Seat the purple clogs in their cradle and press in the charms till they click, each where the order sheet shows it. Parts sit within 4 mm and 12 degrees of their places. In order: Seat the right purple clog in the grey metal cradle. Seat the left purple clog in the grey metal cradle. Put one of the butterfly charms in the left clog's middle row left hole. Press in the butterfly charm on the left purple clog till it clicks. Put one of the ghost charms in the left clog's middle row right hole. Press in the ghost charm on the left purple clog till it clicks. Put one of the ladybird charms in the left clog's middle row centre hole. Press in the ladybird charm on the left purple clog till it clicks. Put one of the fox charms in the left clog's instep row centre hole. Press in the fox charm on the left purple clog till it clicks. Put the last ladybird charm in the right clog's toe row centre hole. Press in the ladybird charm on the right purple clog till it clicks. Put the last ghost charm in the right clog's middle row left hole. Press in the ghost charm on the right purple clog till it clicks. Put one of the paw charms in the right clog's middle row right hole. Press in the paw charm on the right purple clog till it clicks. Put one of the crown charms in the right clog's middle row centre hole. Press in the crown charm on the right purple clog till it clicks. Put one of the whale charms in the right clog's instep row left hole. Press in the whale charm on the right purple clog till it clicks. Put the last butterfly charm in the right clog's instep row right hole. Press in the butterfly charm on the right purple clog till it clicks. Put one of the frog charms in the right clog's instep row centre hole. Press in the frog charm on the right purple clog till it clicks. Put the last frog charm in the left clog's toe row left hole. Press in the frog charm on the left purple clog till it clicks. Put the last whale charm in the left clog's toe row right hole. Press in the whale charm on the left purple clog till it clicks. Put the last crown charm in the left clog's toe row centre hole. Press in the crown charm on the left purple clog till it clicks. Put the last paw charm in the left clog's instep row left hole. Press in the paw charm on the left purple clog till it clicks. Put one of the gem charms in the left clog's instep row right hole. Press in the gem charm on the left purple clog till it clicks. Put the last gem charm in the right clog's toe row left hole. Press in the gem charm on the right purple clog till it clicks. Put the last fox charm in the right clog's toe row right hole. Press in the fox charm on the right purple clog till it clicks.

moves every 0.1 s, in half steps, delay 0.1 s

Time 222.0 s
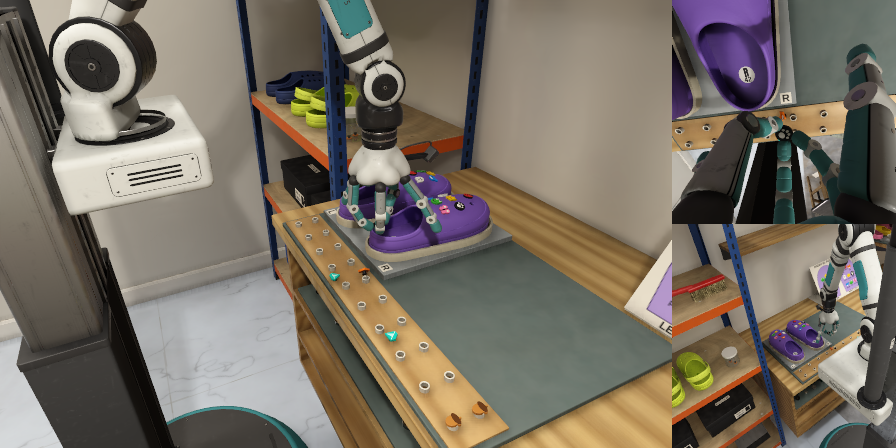C529 R517601438500600499443499417019t500483647i600468640m511514647r489515646l400468640e467450429

R516486602488438497500
R516486600480440496500
R516484600472442495500
R514484600470442495500
R516486600470444499500
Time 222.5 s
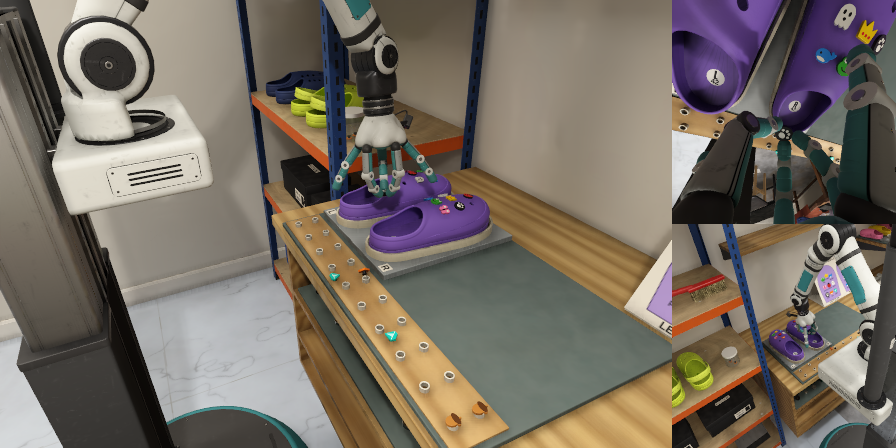C529 R521598465507598482497482402019t500483647i600468640m511514647r490515646l400468640e465453447

R516486602470448503500
R517486606473450505500
R517486606477454508500
R518498600485462509500
R515510590491470509500
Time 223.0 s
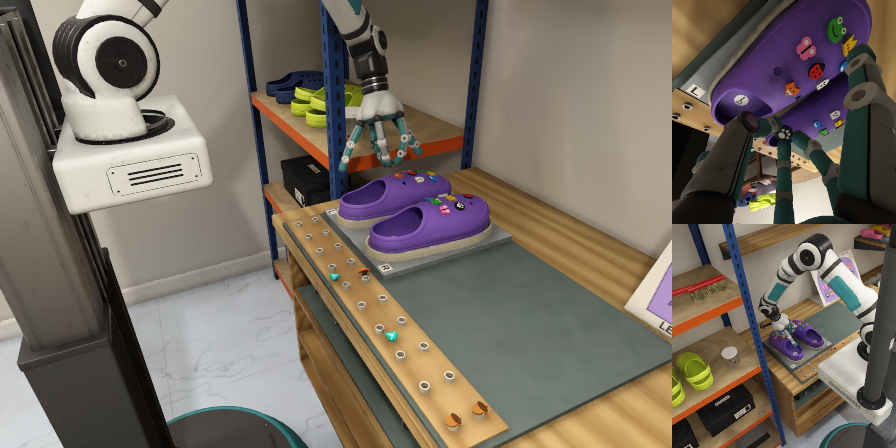C529 R527594494517591463542460419019t500483647i600468640m511514647r490515646l400468640e464462466

R508522555495482506500
R504528521
R500520502
R498506498502500500500
hold
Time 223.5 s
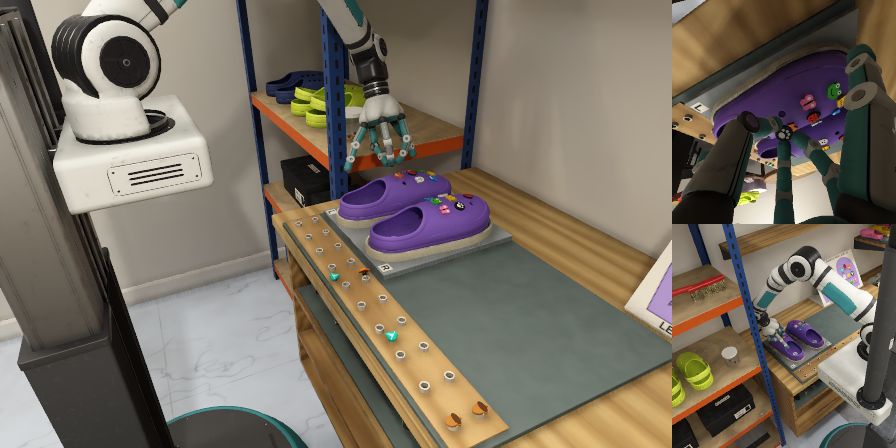C529 R528600505517591462552459425019t500483647i600468640m511514647r490515646l400468640e467472475

R498498496500500500500
hold
R500504498500498500500
R500512500502494500500
R500522502502492498500
R500526502502492498500
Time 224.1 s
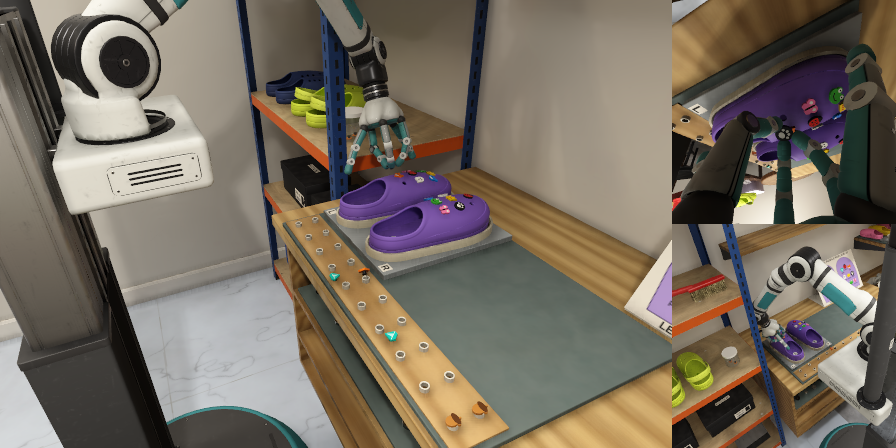C529 R529602505518591463555459427019t500483647i600468640m511514647r490515646l400468640e467472475

R500520498502494498500
R501512494
R501506494
hold
Rm496497498r502498499
